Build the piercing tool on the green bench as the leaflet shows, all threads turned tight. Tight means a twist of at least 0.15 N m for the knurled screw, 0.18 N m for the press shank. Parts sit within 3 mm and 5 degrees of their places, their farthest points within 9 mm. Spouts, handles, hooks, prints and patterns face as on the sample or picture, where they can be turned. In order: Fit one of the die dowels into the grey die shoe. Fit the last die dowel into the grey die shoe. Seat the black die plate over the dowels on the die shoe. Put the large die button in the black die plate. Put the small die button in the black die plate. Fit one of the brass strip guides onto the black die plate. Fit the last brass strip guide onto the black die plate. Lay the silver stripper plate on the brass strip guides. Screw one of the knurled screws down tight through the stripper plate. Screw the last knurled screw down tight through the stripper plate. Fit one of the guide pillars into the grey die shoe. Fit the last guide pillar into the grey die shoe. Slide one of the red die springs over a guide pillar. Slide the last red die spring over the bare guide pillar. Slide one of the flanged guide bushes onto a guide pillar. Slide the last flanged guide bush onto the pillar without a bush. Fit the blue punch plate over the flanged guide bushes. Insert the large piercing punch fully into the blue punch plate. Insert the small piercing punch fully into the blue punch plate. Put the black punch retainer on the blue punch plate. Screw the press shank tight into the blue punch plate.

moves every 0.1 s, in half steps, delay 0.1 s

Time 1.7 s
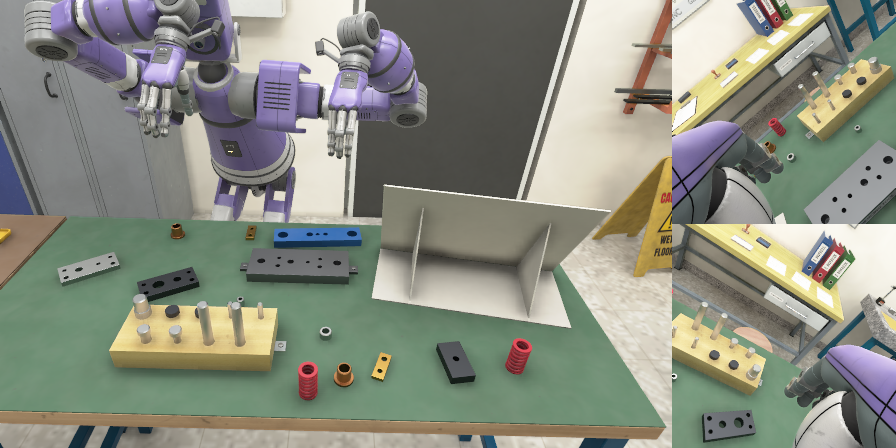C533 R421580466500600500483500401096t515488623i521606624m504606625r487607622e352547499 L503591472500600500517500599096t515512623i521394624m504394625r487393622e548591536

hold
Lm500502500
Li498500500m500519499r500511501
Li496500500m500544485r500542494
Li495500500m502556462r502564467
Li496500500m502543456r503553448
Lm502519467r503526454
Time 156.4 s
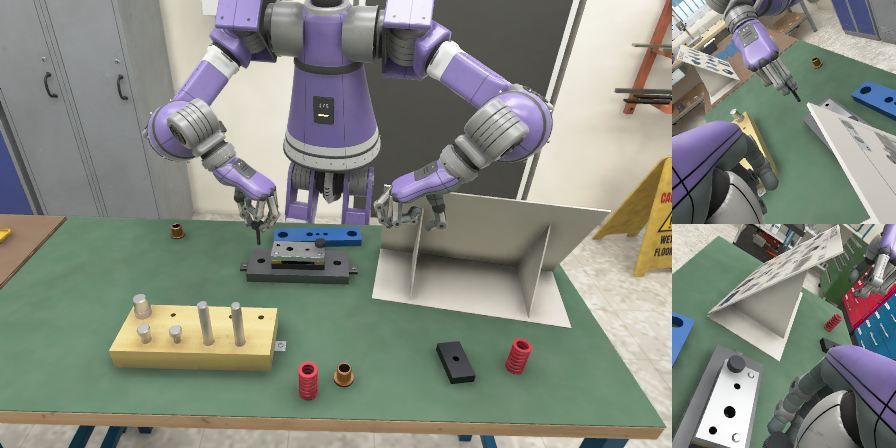C533 R468622442500600500599500484017t515529624i523561625m506561625r490543555e405601499 L535607414500600500600500492035t515487610i515419611m507456575r490459566e594573470

R531524538500470500500
R518526522500480500500
R510518511502490499500
R504506503502496499500
hold
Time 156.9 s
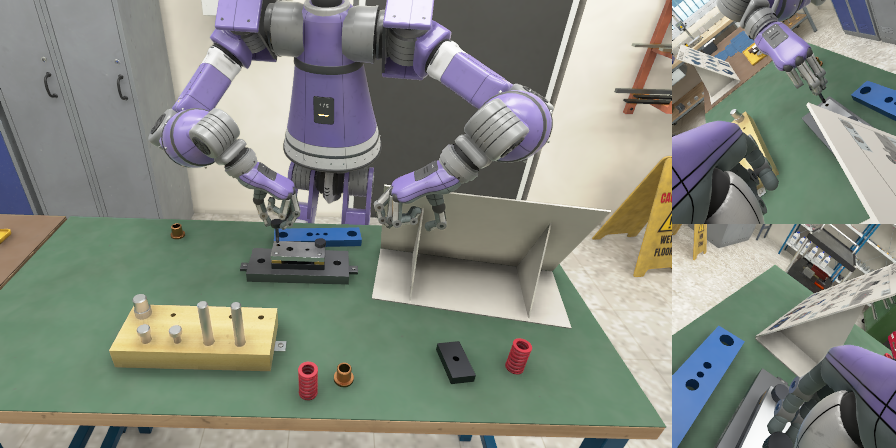C533 R473627448500600500600500500017t515529624i523561625m506561625r490543555e407603500 L535607414500600500600500491035t515487610i515419611m507456575r490459566e594573470

Rt499511497i500496499
hold
R499504498
R499508498501500502500
R500510500
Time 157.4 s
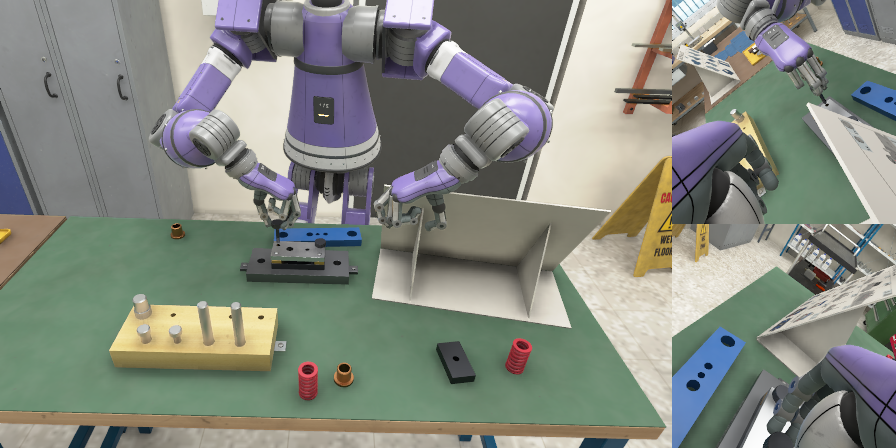C533 R472627448500600500600500501017t515529624i524561625m506561625r490543555e407603500 L535607414500600500600500492035t515487610i515419611m507456575r490459566e594573470

R500508500
R500510500
R500510500
R500508500
hold
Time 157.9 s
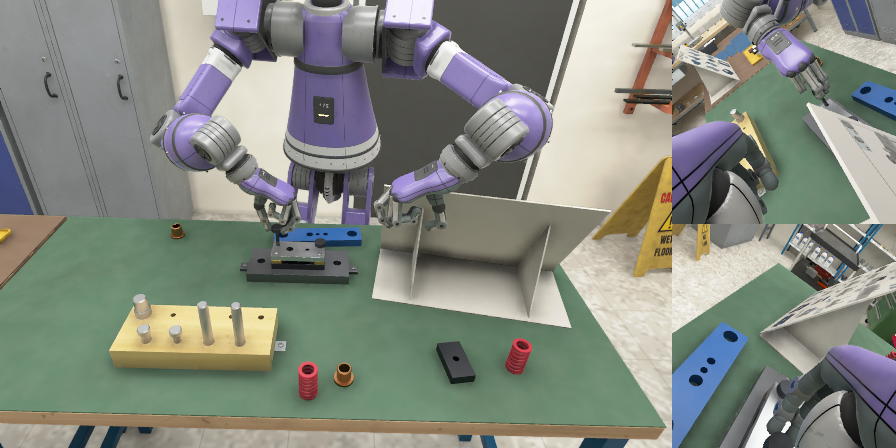C533 R472630448499600501600501501017t515529624i524561625m506561625r490543555e408603500 L535607414500600500600500492035t515487610i515419611m507456575r490459566e594573470

hold
hold
R498500501
R498504501
R498508501
R500512500
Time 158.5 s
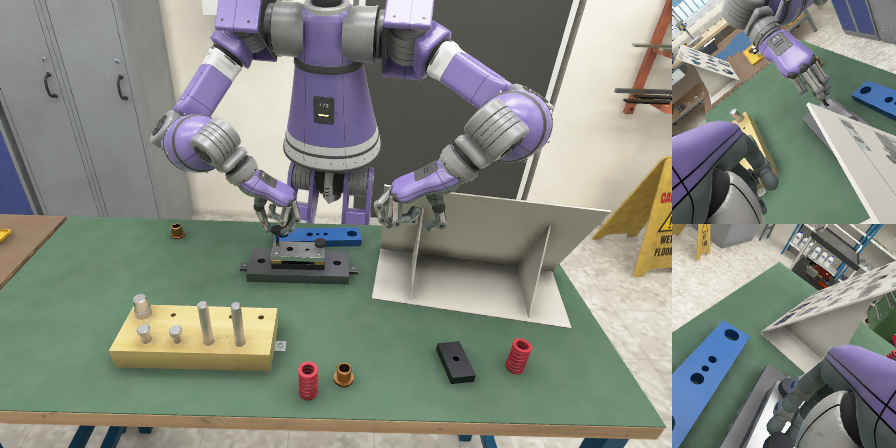C533 R472631448499600501600501501017t515529624i524561625m506561625r490543555e408604501 L535607414500600500600500492035t515487610i515419611m507456575r490459566e594573470

R502514499
R502514499
R502516499
R500520500
R500520500
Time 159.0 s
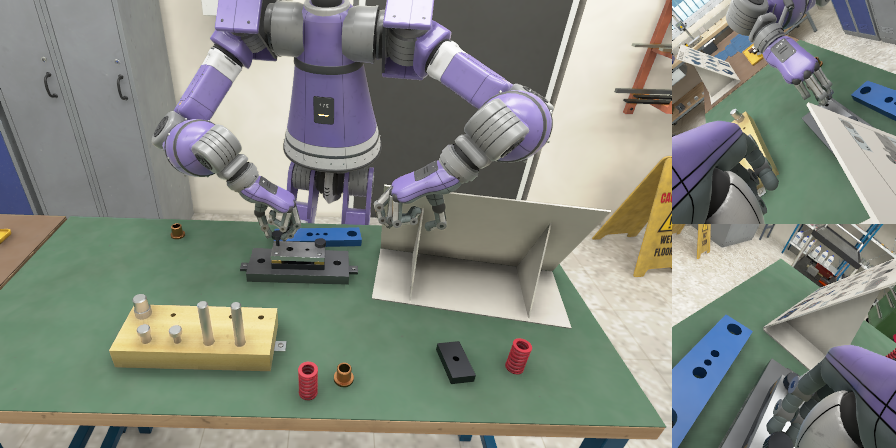C533 R473635448499600501600501501017t515529624i524561625m506561625r490543555e408605502 L535607414500600500600500492035t515487610i515419611m507456575r490459566e594573470

R500516500
Rm500491496
hold
hold
R506502499t500505499i499498500m500496499
R513500504499500498500t500501500i500501500m499500500
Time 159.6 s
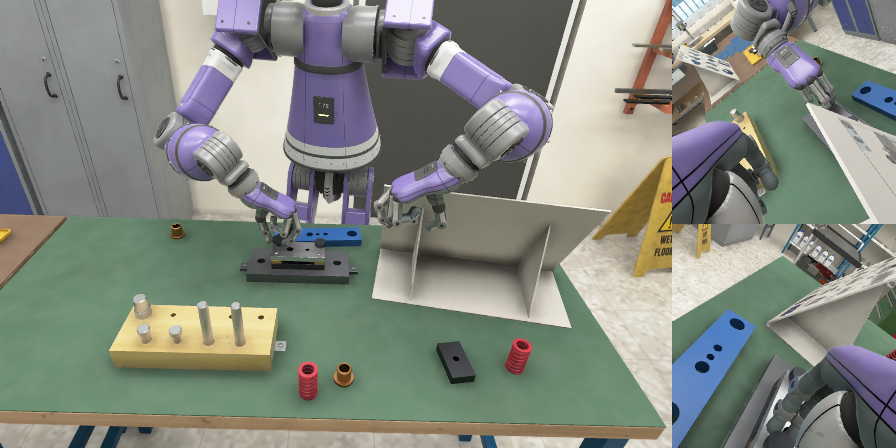C533 R473637448499600501600501501017t514529624i524561625m506561625r490543555e409605502 L535607414500600500600500492035t515487610i515419611m507456575r490459566e594573470

R521500523t500500499m500502500
R521502541t500501499i501503500m500503500
R488502538500500500500t502503499i500503500m500504500
R452500516t501502500i500504500m500504500
R461500482t501500500i500505500m500505500r500498504
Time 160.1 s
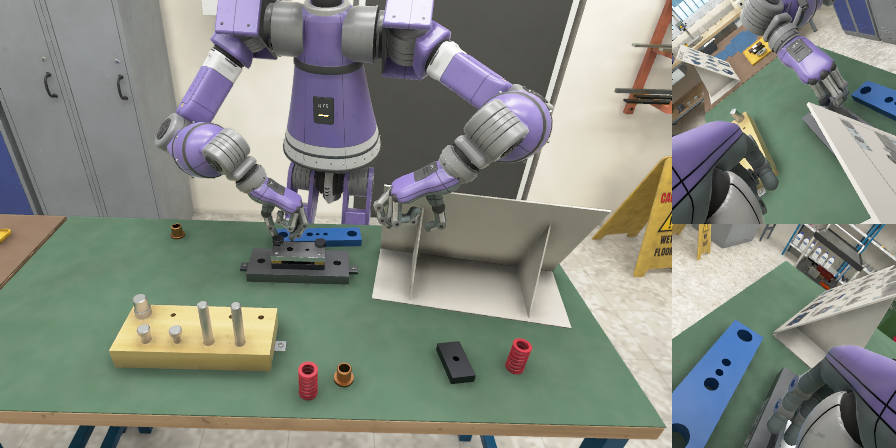C533 R473637454500600500600500500022t514526624i524563625m506563625r490543555e405606508 L535607414500600500600500492035t515487610i515419611m507456575r490459566e594573470

R496500453r500497506
R499500433i500502500r500498506
R491502435m499494499
R518500461
R548502498i498493499
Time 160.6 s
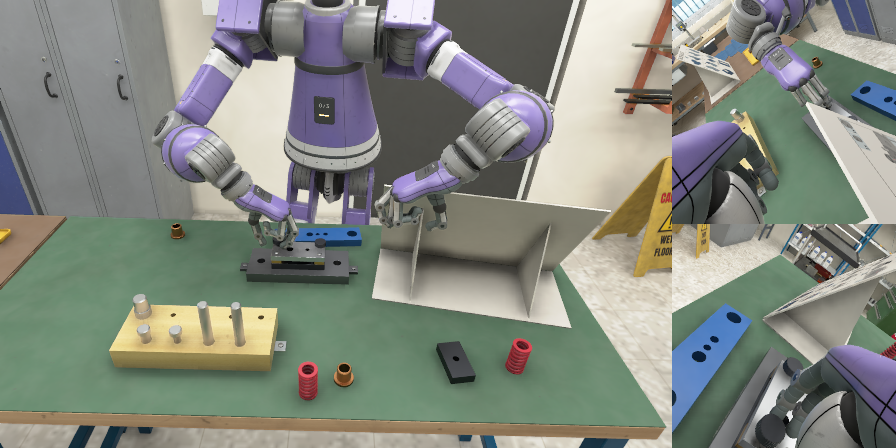C533 R470637442500600500600500500029t515526624i525571626m506568625r490540562e410604499 L535607414500600500600500492035t515487610i515419611m507456575r490459566e594573470

R537500528r500500501
R504500543i500499500r500500503
R497500551
R508500554t506503500i500501500
R484500540t506507500
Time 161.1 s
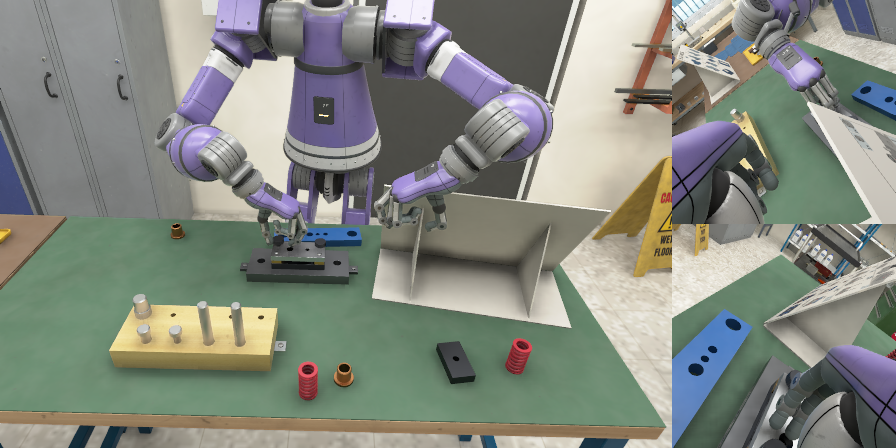C533 R475637450500600500600500500032t512520624i524567625m506567625r490540564e408607505 L534607414500600500600500491035t515487610i515419611m507456575r490459566e594573470

R451500514
R463500481t500502500r500500501
R493502452t499500500
R499500433t499499500
R492502437
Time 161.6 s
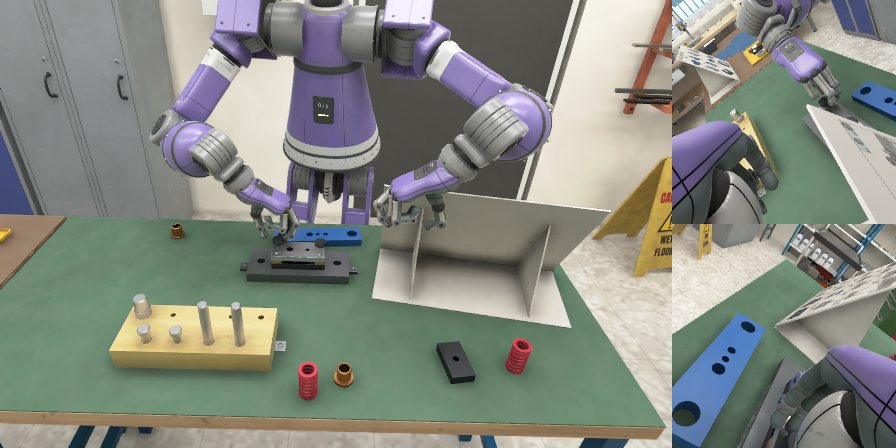C533 R470637446500600500600500501029t515527624i525572626m507570626r490540566e407604502 L535607414500600500600500492035t515487610i515419611m507456575r490459566e594573470

R518500464
R549502500i499494499
R537500528
R504500543i500499500
R499500550
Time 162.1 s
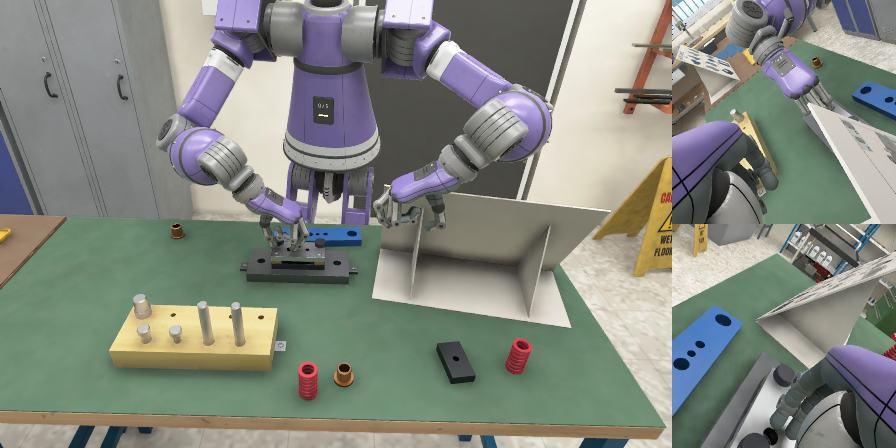C533 R476637445500600500600500500028t511524624i523567625m506567625r490540566e410605501 L535607414500600500600500491035t515487610i515419611m507456575r490459566e594573470

R508500554t506504500i500501500
R483500538t506507500
R449500515t503506499
R463500481t500501500
R496502453
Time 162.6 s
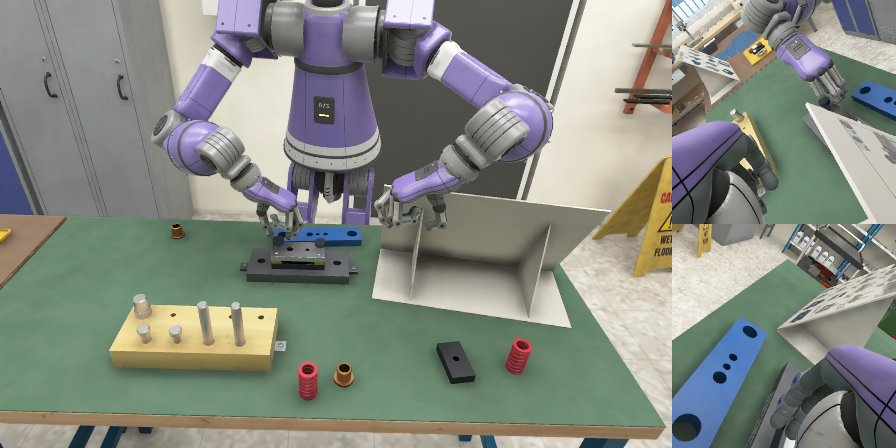C533 R469637453500600500600500500026t516527624i524568625m506568625r490540566e404605507 L535607414500600500600500492035t515487610i515419611m507456575r490459566e594573470

R500500435
R491502435
R518502464i499496500m499496499
R548502498i499493500m500499500
R539500527i500498500
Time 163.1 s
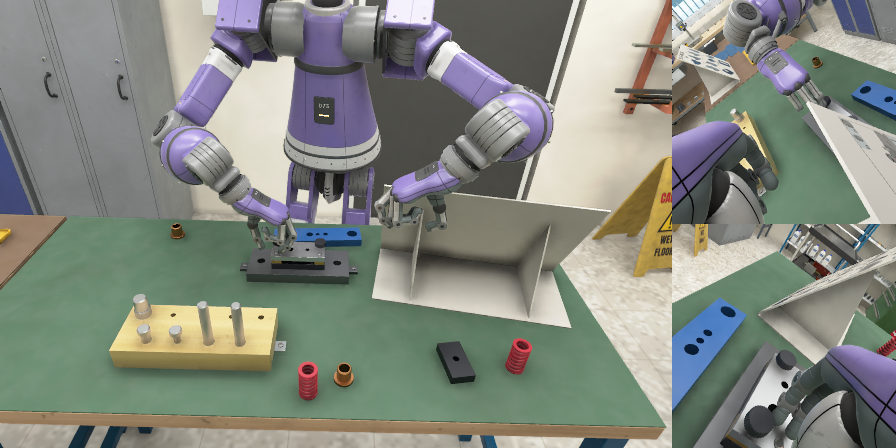C533 R474638442500600500600500500026t515526624i523568626m506567625r490540566e411604498 L534607414500600500600500491035t515487610i515419611m507456575r490459566e594573470

R504498543m500501500
R500500552m500501500
R507500553
R483500538t506507499
R451502514t503505499
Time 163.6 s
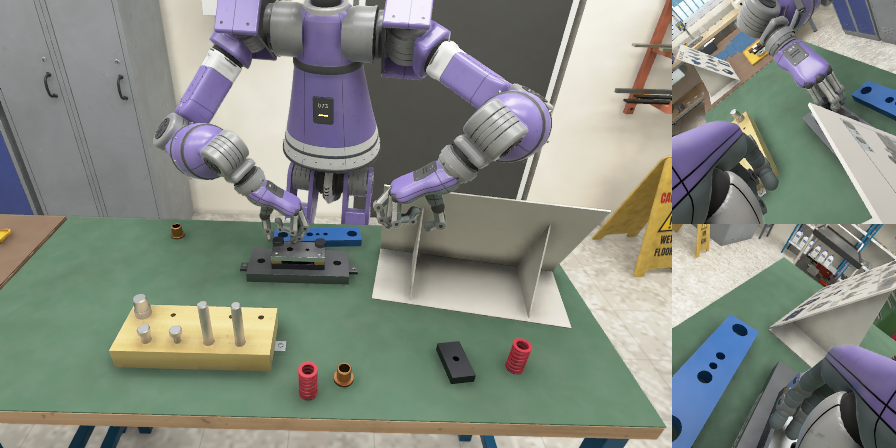C533 R475637453500600500600500500028t515524625i524567625m506568625r490540566e406606506 L534607414500600500600500491035t515487610i515419611m507456575r490459566e594573470

R461502482t500501500
R494502454
R500500435
R493500434m499493498
R518500461
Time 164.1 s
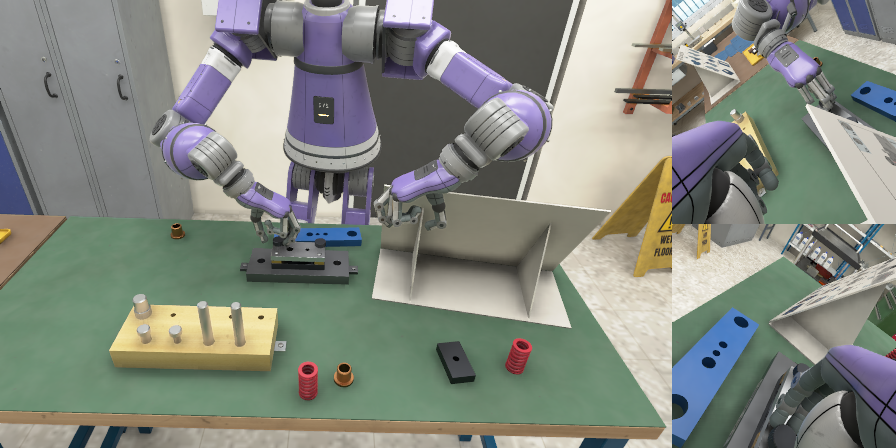C533 R470638445500600500600500501030t515526625i525573626m506569626r490540566e408603500 L535607414500600500600500492035t515487610i515419611m507456575r490459566e594573470

R548502498i499493499m500499500
R537500528i500498500
R504498543
R499500550i500501500
R508502554t506503500
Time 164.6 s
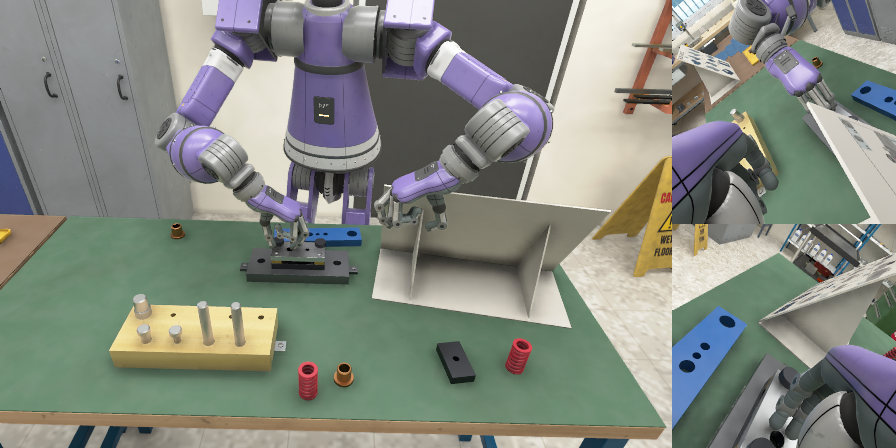C533 R475638448500600500600500500032t511520625i524567626m506567625r490540566e408605503 L534607414500600500600500491035t515487610i515419611m507456575r490459566e594573470

R484500540t506507499
R450500517t504506499
R461500482t500501500
R494502454
R500502435
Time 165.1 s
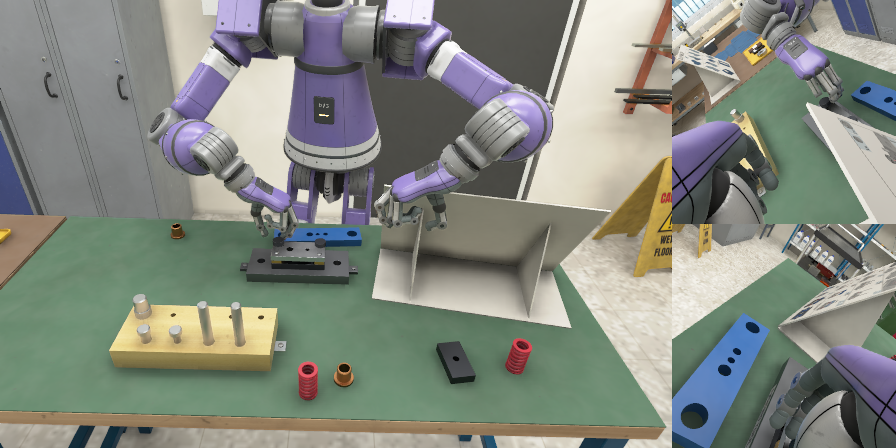C533 R470638452501600500600499501028t516527624i524568625m507572626r490540566e405605505 L534607414500600500600500492035t515487610i515419611m507456575r490459566e594573470

R491502435
R517500462m499496499
R548502498i499493499m500499500
R539500527i500498500
R504500543m500501500
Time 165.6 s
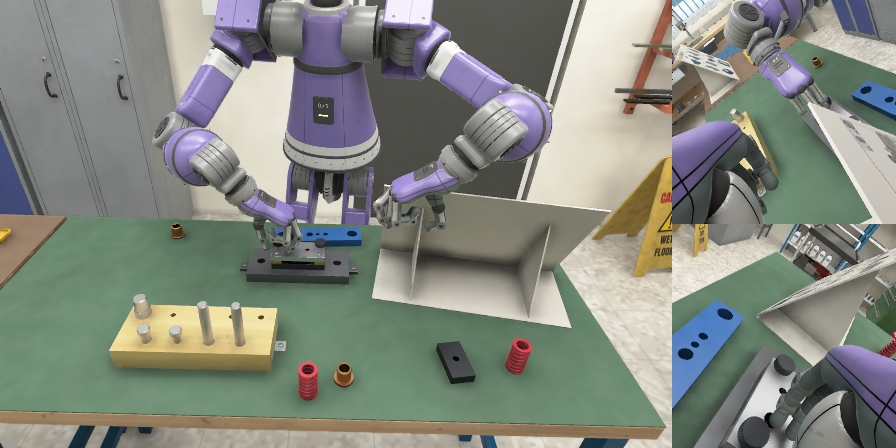C533 R476638443500600500600500500026t515526625i524567625m506567625r490540566e410604499 L534607414500600500600500491035t515487610i515419611m507456575r490459566e594573470

R499500550
R506500555t508501500
R483502545t513505500
R454500524t513510499
R461500482t503503500
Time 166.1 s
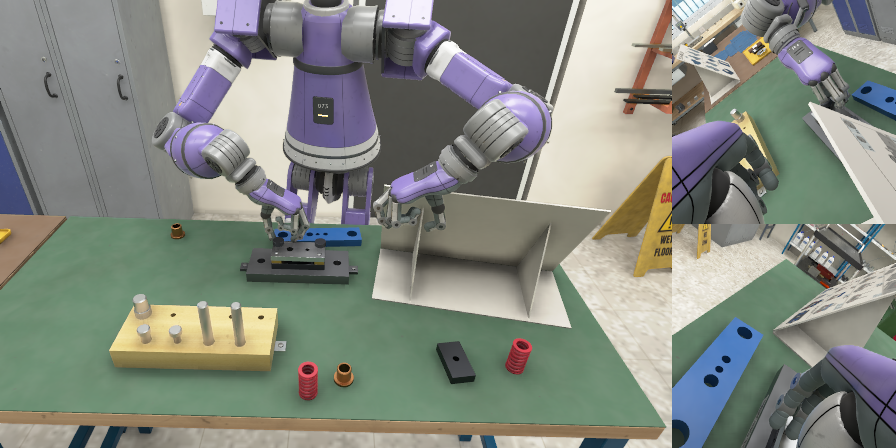C533 R471638454500600499600500500026t517526624i524567626m506568625r490540566e403605507 L535607414500600500600500492035t515487610i515419611m507456575r490459566e594573470

R495502455t498500500
R510500459
hold
Rm499495499
Rm500496499
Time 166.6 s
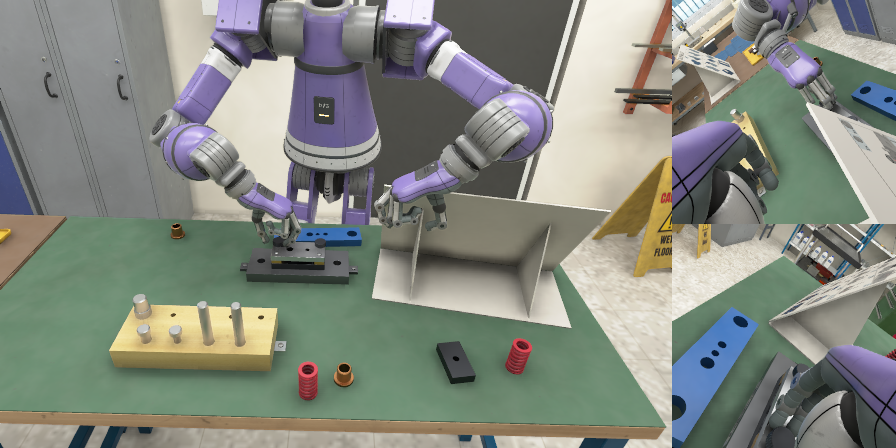C533 R471638448500600500600500501027t515526624i524568626m506569626r490540566e406604503 L535607414500600500600500492035t515487610i515419611m507456575r490459566e594573470

Rt500502500i499499499m500498499
R506502499t500505500m500499499
R512502501i500499500
Rt500504500i500501500
Rt500501500
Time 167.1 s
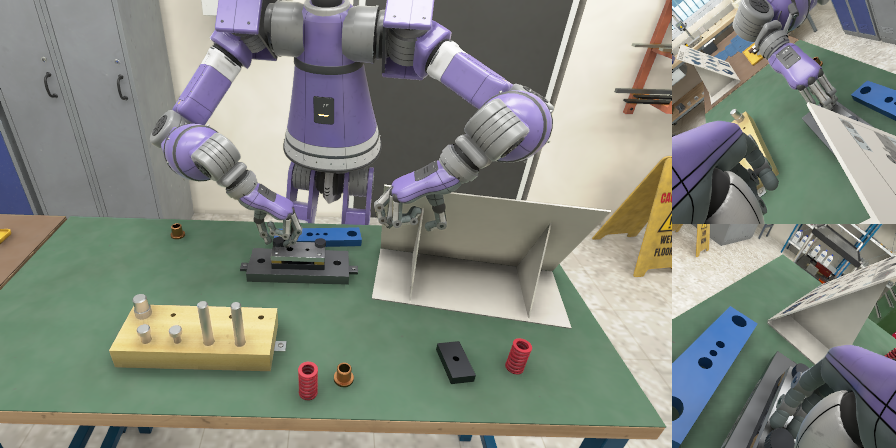C533 R472638448500600500600500500023t515530624i524567625m506568625r490540566e407605503 L535607414500600500600500492035t515487610i515419611m507456575r490459566e594573470

Rt500507498i499497499m500497499
R503500501500504500500t502517494i499492498m500492497r500500497
R503500501500522500500t503527489i498487496m500488495
R503500501500540500500t503529488i499488497m500489496r500500497
R504498500499550498500t504528488m500489496r500500497
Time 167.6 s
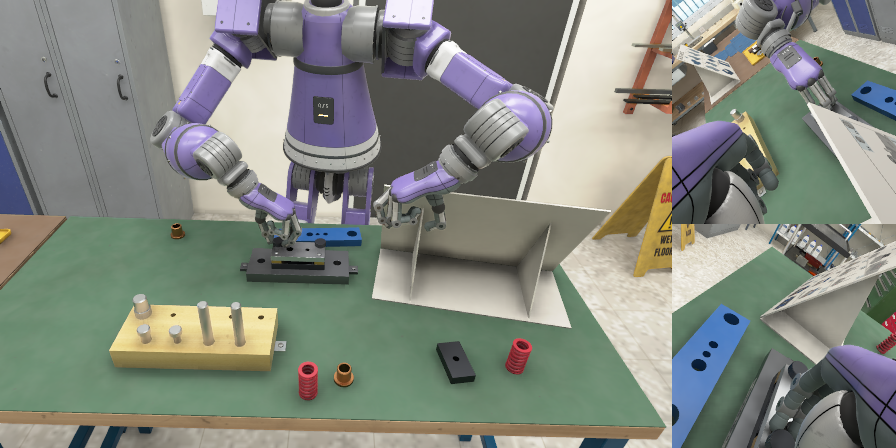C533 R472638448499600500599501486016t513533623i523563624m506565623r490540563e406606506 L534607414500600500600500491035t515487610i515419611m507456575r490459566e594573470

R504498500499554498500e501522538
R504498498500552500500t508528488m499488496r500500497
R504498498500552500500m499487495r500501497
R503498496497554499500t511528488
R503498496497556499500r500501497
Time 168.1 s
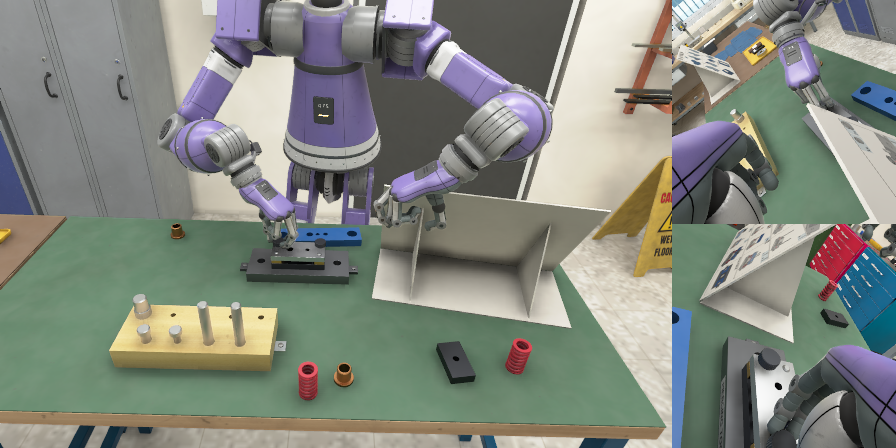C533 R472638449500600500581500442015t509533623i524561624m507566624r490541558e407611515 L535607414500600500600500491035t515487610i515419611m507456575r490459566e594573470

R502498495500554500500
R502498495500554500500t514528488r500501498
R500498496498542501500
R500498496498528501500
R499498494500520500500t517528488m498486494r500501500
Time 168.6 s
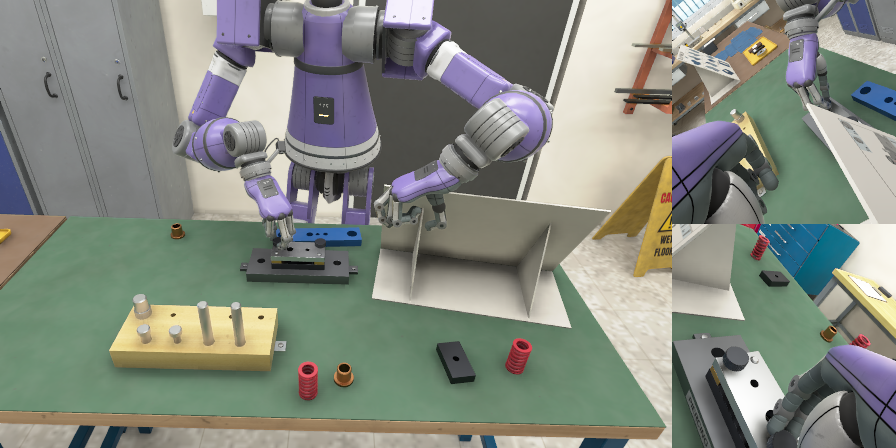C533 R473638449500600500554500416014t508533623i524560624m507566624r490542556e412616520 L535607414500600500600500492035t515487610i515419611m507456575r490459566e594573470

R499498494500520500500
R500500500500496500500t518529487i497493497
hold
R499500498500494500500t519529487
hold
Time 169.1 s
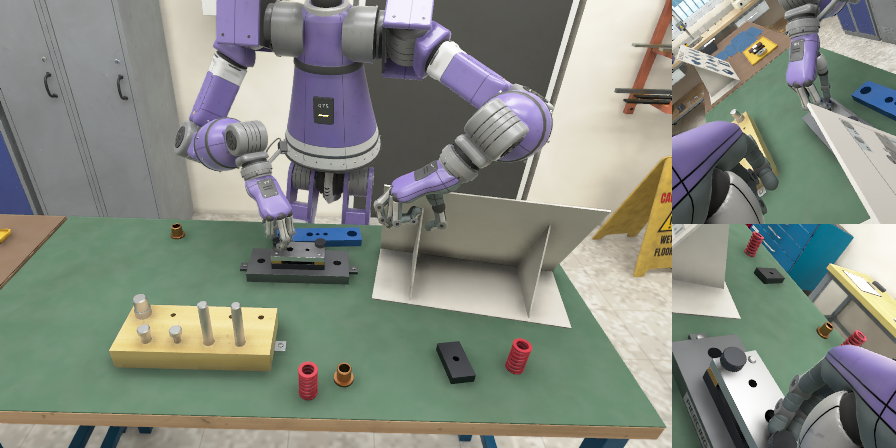C533 R473638449500600500554500416015t509534623i524561624m506566624r490543556e412616520 L534607414500600500600500492035t515487610i515419611m507456575r490459566e594573470

hold
R498500496t512518494i499495498m499491497
R497496495500500500500t502503500i500499500m500498500
R497480495t500499500i500501500m500501500
R498462492498502501500t500499500i500502500m500502500
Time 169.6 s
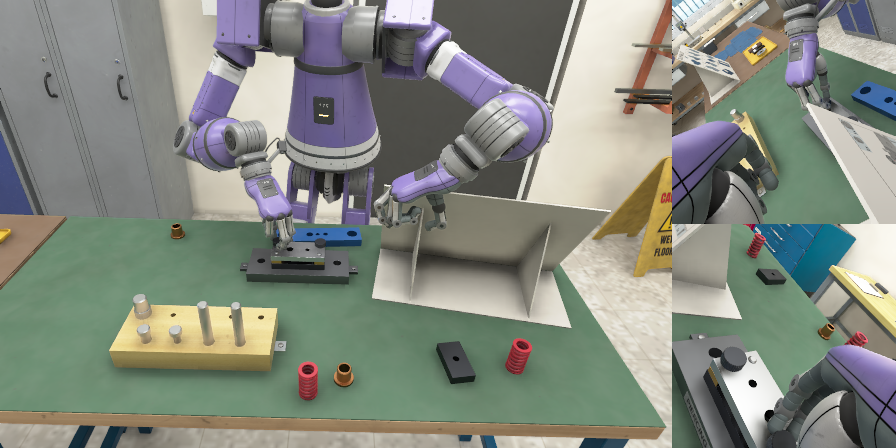C533 R473637448500600501555501416018t510531624i524563624m506567625r490543556e412616519 L535607414500600500600500492035t515487610i515419611m507456575r490459566e594573470

R497448481498506501500t500499499i499502499m500502499
R496446471500508500500t501491500i500507500m500507500r500499503
R493446447500510500500t503488501i500510501m500509501r500498506
R491450426500512500500t504490501m500506501r500497507
R488458412500512500500i500505501m500502501r500498506
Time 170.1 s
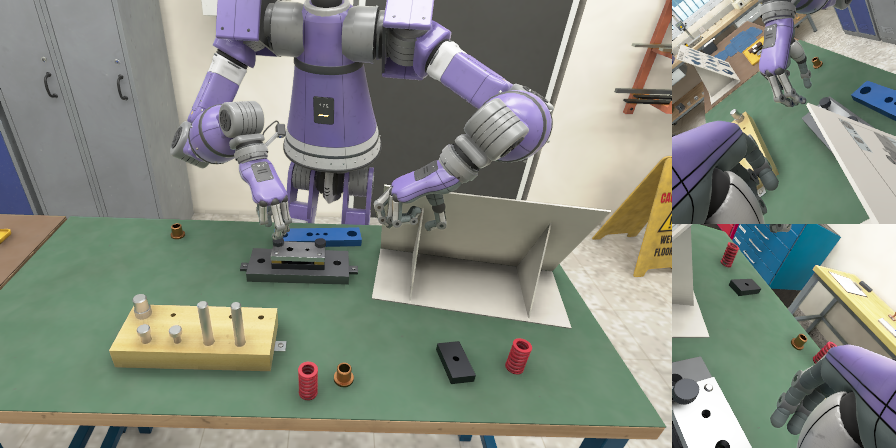C533 R471623437500600500548500412036t512522624i524572625m506575625r490541561e415612506 L535607414500600500600500492035t515487610i515419611m507456575r490459566e594573470

R486462404500512500500t502498500m500499500r500499504
R486468399500512500500r500500503
R486472397500514500500
R486478397498514501500t501500500
R486482395498512501500
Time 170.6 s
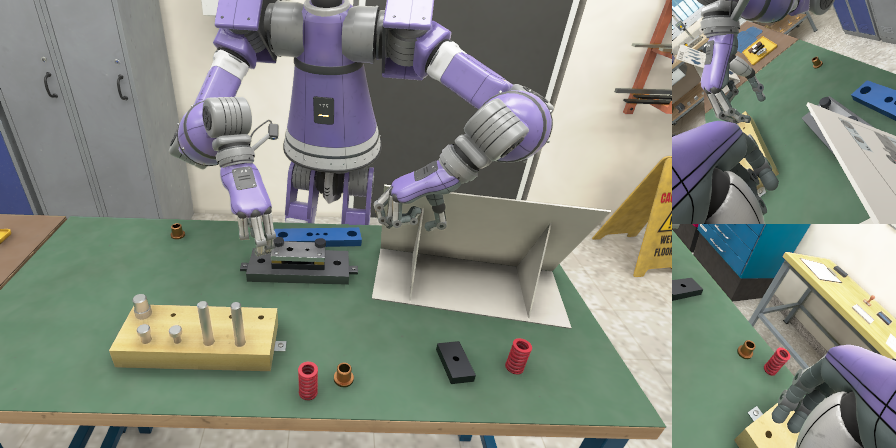C533 R467615411500600501538501407038t514520624i524573625m506574625r490540566e422601488 L535607414500600500600500492035t515487610i515419611m507456575r490459566e594573470

R487490396498512501500e517442442
R486494397498512501500e516438444
R485500409498512501500e525448456
R488508425497510499500
R492520450496508500500
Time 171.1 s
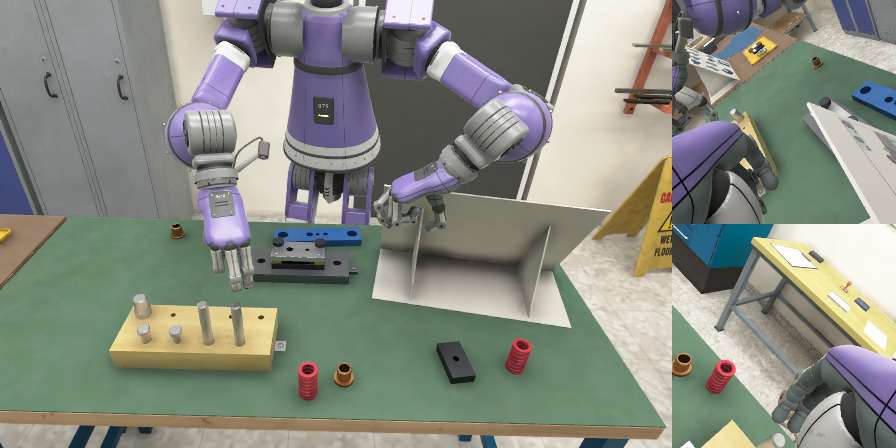C533 R464614386500600501528501404038t515520624i524573625m506574625r490540566e429587474 L535607414500600500600500492035t515487610i515419611m507456575r490459566e594573470

R495528473
R499520489498502501500
hold
hold
hold
R499514498t500502500i500498500m500498500
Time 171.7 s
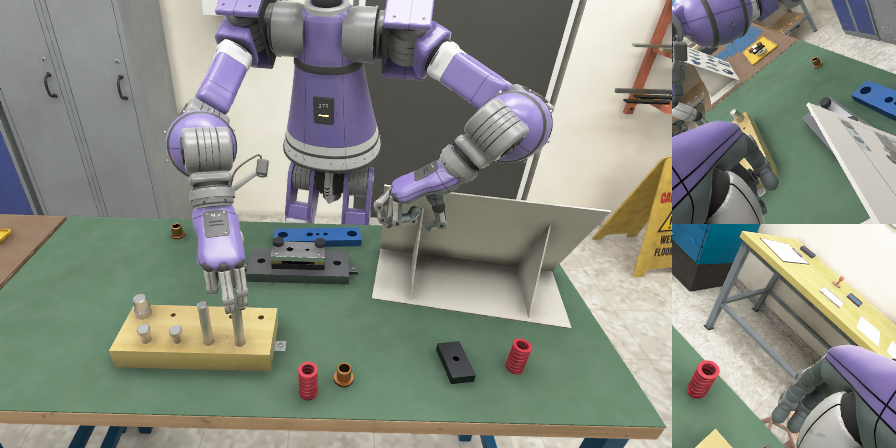C533 R464618382500600500526500404038t515520624i524573625m506574625r490540566e431586473 L535607414500600500600500491035t515487610i515419611m507456575r490459566e594573470

R501526497t500504500i500496500m500495500
R502530499
R500526500t500504500i500496500m500495500
R500522500t500503500i500496500m500495500
R500516500t500503500i500496500
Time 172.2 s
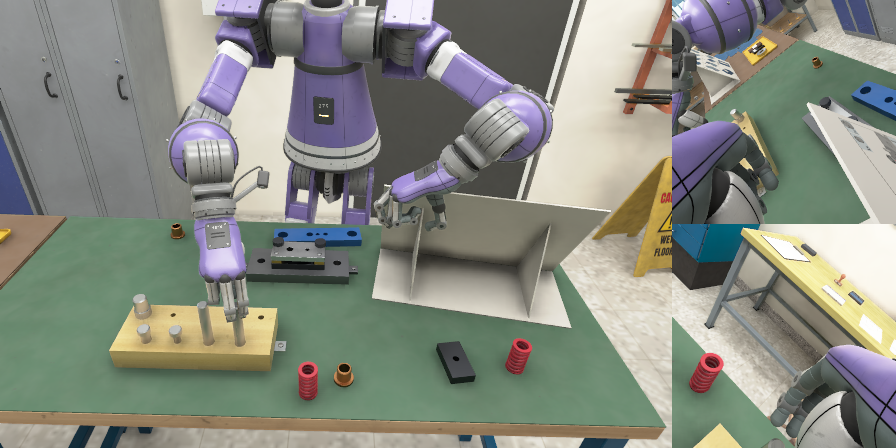C533 R464624382500600500526500404029t515525624i524569625m506568625r490540566e432589474 L535607414500600500600500492035t515487610i515419611m507456575r490459566e594573470

Rt500503500i500496500m500495500
Rt500503500i500496500m500495500
Rt500504500i500496500m500495500
Rt500504500i500496500m500495500
Rt500504500i500496500m500495500
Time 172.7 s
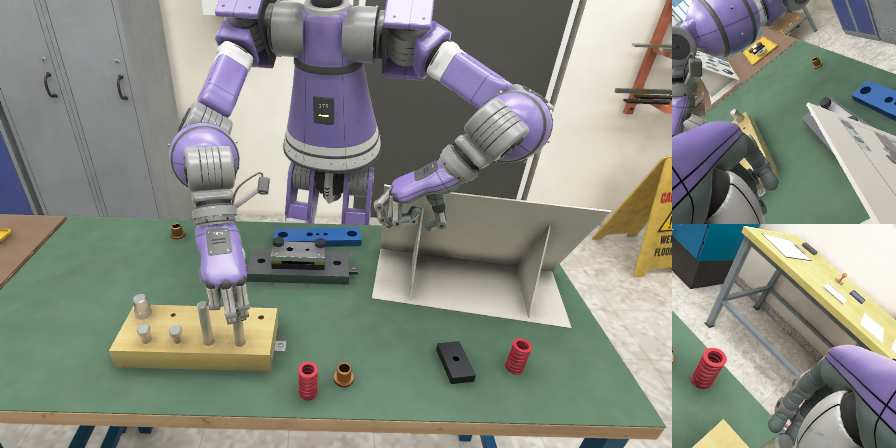C533 R464625382500600500526500404017t515529624i524562625m506561625r490540566e432589474 L535607414500600500600500492035t515487610i515419611m507456575r490459566e594573470

Rt500504500i500496500m500495500
Rt500504500i500496500m500495500
Rt500499500i500495500m500501500
Ri500495500m500501499
Rt500503499i500499500m500498499
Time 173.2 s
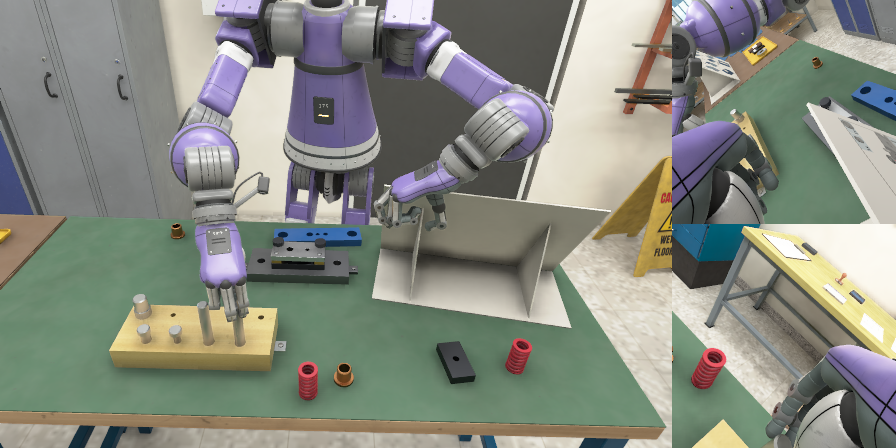C533 R464625382500600500526500404012t515530625i524557626m506558626r490540566e432589474 L535607414500600500600500492035t515487610i515419611m507456575r490459566e594573470

Rt501511498i499499499m500494498r500500499
Rt501514497i499498498m500493498r500500497
Rt501511497
Rt500511497i499495498m499493497r500500497
R500498500t501512496i499494498m499492497r500500497
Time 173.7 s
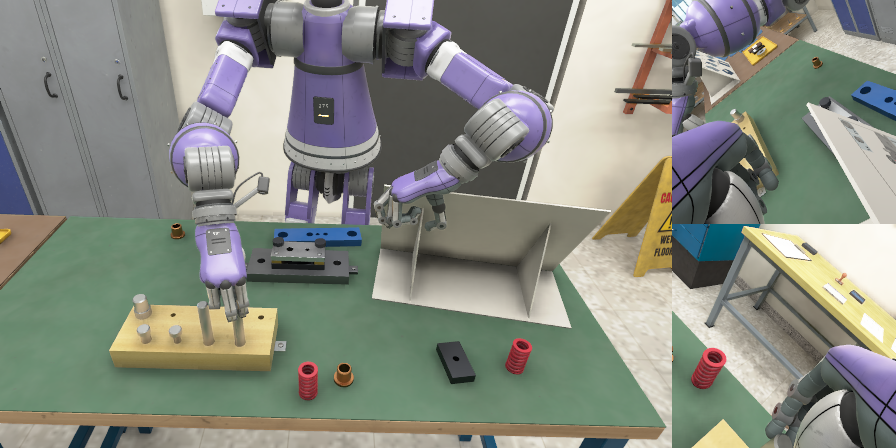C533 R464625382500600500526500404009t516533624i524557625m507557626r490540563e432589474 L535607414500600500600500492035t515487610i515419611m507456575r490459566e594573470

R500482500
R500464500r500500497
R502450499t500513496i498494498r500501497
R502450504t500514496m500492496
R511450517500492500500t501516495i498493498m500491496r500501497
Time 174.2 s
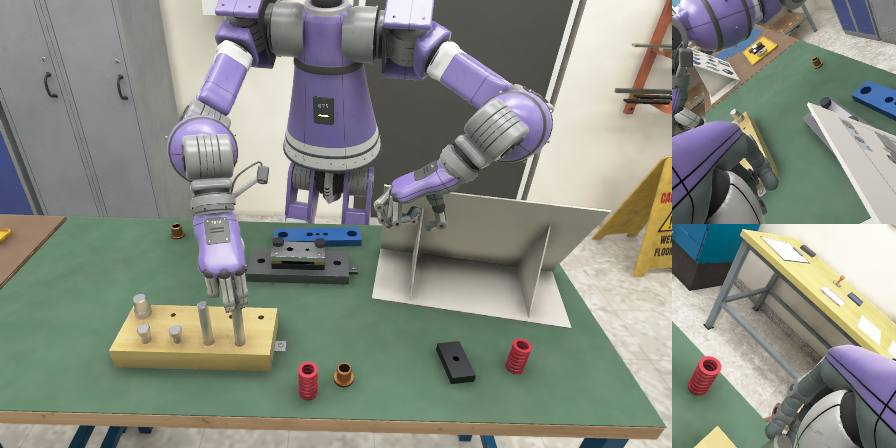C533 R464618382500600500526500404009t516533624i524557625m506556626r490541559e432586473 L535607414500600500600500491035t515487610i515419611m507456575r490459566e594573470

R521450532500480500500t501517494i499492497m500491495r500501498
R535456554502472499500
R546462573502466499500m499490495r500501499
R555470584500464500500r500501499e472512516
R556476588500462500500e465506516
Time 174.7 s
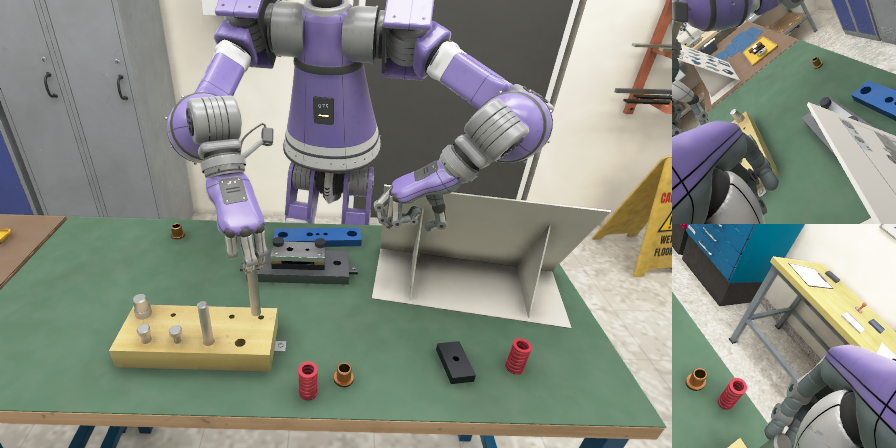C533 R472607395500600500547500412008t516533624i524556625m507556625r490542556e427589476 L535607414500600500600500492035t515487610i515419611m507456575r490459566e594573470

R557480590502462499500e477508512
R559488589504462498500e492514511
R559492589502462499500
R559496589502462499500
R557502590502462499500
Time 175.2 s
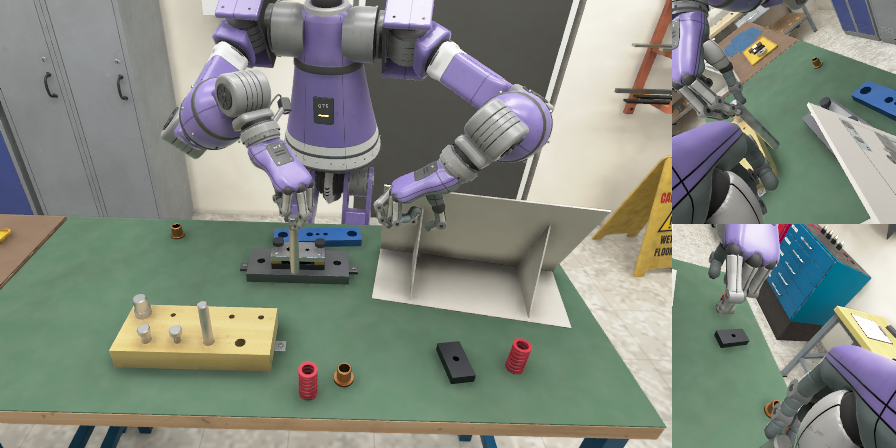C533 R487603418500600499574499432008t516533624i524556625m507556625r490543556e424592479 L535607414500600500600500491035t515487610i515419611m507456575r490459566e594573470

R558512587502462499500
R556524583502462499500
R552536579503462501500e506522515
R540548560502468499500e499520516
R525554541502474499500
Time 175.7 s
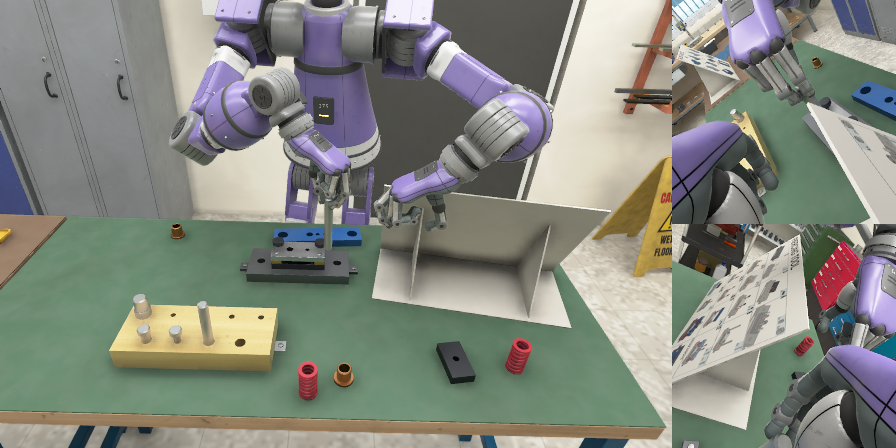C533 R503610442500600500593500464008t516533624i524556625m507556625r490543556e425598483 L535607414500600500600500491035t515487610i515419611m507456575r490459566e594573470

R514552522500480500500
R506540508500486500500
R502524504
hold
hold
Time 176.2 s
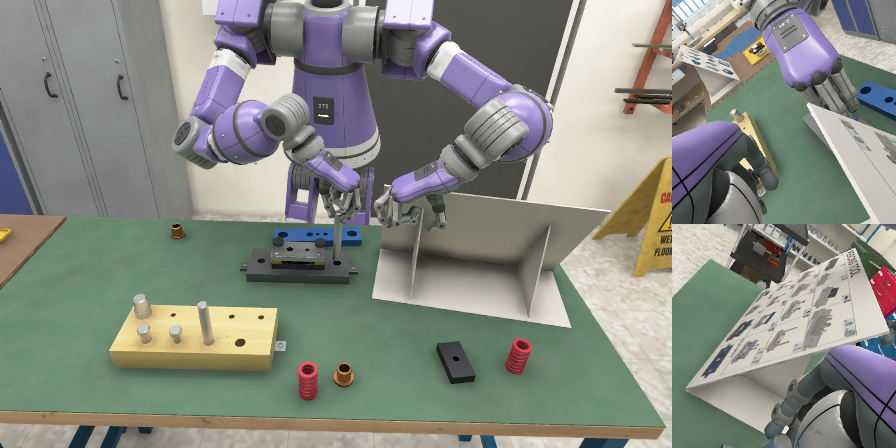C533 R504619445500600500597500474008t516533624i524556625m507556625r490543556e425601486 L535607414500600500600500491035t515487610i515419611m507456575r490459566e594573470

hold
R501502497497498499500
R501504497494498496500
R499506498
R498506501
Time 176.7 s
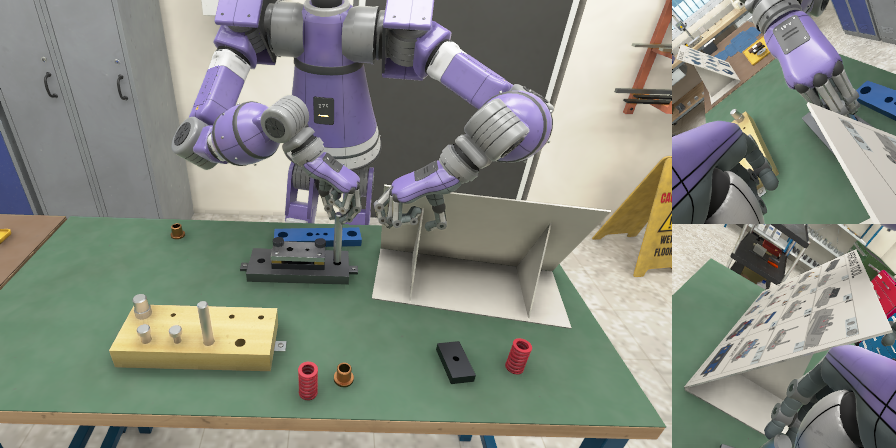C533 R505620444501600497597498475008t516533624i524556625m507556625r490543556e424602487 L535607414500600500600500492035t515487610i515419611m507456575r490459566e594573470

R500510500
R502512499
R500512500
R498516501
R498516501
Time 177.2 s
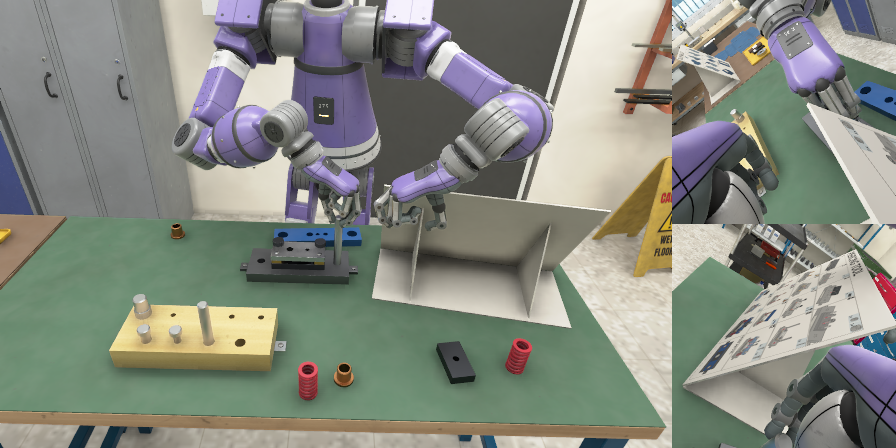C533 R505622444502600497597497475008t516533624i524556625m507556625r490543556e424603488 L535607414500600500600500492035t515487610i515419611m507456575r490459566e594573470

hold
hold
R498508501t501508498i499497499m499495498
R498504501t500500501i500500501m500499500
R500502500t500499500i500501500m500501500
R502498499t500499500i500502500m501502500
